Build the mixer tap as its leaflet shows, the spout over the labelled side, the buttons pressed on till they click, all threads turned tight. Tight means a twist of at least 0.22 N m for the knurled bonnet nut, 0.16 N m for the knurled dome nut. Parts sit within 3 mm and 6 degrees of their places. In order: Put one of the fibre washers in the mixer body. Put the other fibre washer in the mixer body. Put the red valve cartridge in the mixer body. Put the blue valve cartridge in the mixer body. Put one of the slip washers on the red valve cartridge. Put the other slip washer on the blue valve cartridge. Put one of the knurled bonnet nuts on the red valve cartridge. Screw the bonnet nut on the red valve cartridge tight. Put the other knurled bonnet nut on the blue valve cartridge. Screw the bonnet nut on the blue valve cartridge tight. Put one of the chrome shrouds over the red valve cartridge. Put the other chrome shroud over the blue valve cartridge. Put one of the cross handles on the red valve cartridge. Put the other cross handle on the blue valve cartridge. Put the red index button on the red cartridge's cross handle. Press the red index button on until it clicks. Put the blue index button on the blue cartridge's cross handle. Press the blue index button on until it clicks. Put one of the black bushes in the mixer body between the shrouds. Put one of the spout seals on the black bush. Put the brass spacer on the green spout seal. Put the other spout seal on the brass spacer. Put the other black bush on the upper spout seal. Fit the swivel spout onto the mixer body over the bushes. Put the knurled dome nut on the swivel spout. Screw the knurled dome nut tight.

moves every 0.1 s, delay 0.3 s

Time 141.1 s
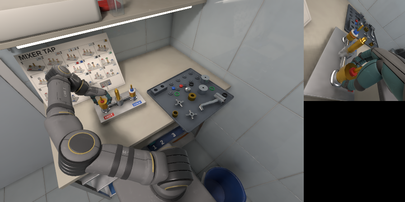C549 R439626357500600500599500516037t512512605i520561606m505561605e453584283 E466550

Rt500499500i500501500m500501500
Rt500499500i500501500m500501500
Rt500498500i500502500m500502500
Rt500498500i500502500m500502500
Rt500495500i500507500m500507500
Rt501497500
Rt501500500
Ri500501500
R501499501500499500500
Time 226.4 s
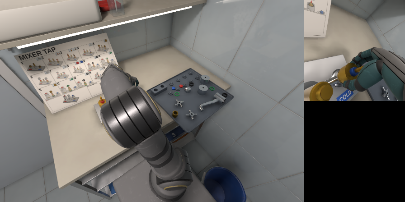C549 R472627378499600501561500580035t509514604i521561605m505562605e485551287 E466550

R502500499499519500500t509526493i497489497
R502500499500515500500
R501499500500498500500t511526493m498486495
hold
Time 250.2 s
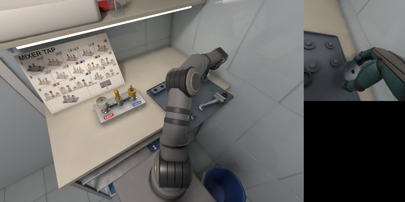C549 R576628414500600501531500595045t513510604i520568605m506568605e519566328 E466550

R436474477499485500500
R434476477500485500500
R434478477500484500500
R433480477499484500500
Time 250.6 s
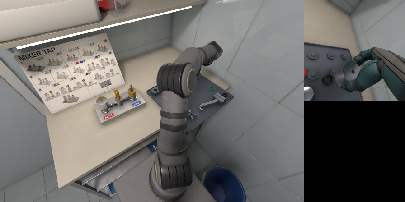C549 R558619407500600500516500599045t512510604i520568605m506568605e512555316 E466550

R433481477499485500500
R433481477499485500500
R433482476499485501500
R433483476499484501500
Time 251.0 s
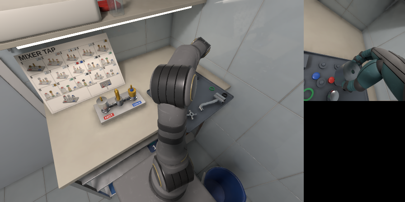C549 R536611400501600501498499600045t512510604i520568605m506568605e509548301 E466550

R433485476499484501500
R433486477500484500500
R432488477500484500500
R433489477500485500500
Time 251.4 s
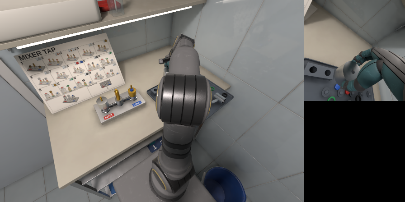C549 R514606392500600500481500598045t512510604i520568605m506568605e513545289 E466550

R435492477499485500500
R441494479500485500500
R448498482500486501500
R459503486500488501500
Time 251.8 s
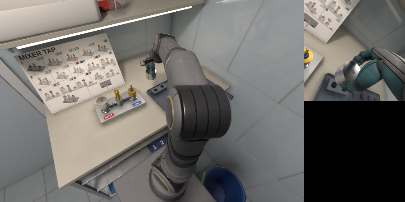C549 R492602384501600500464500593045t512510604i520568605m506568605e516545284 E466550

R470508490499490501500
R482512494
R492513498500496500500
R498509500
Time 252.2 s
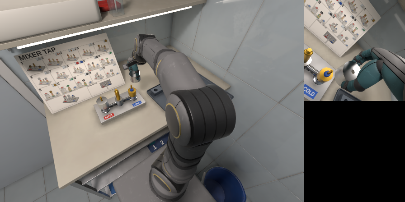C549 R475601379500600500450500587045t512510604i520568605m506568605e515545284 E466550

R500505500
Rt502514498m499493499
hold
hold
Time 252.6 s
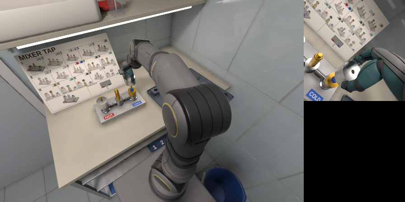C549 R472605377500600500446500584045t512510604i520568605m506568605e515545285 E466550

R501503501499500501500
R501506501
R501513501
R501518501499500501500
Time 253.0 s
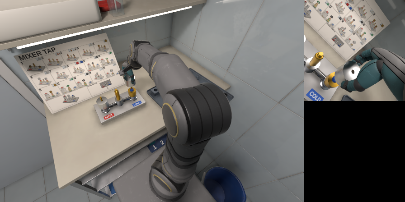C549 R472605377500600500446500584045t513510604i520568605m505567605e515545285 E466550

R501523501
R501523501t500515498
R500520501
R500515500
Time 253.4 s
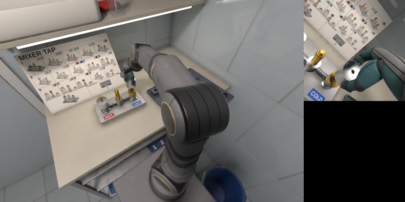C549 R472610377499600499446500584045t513510604i520568605m505567605e513545286 E466550

R500509501
hold
hold
hold
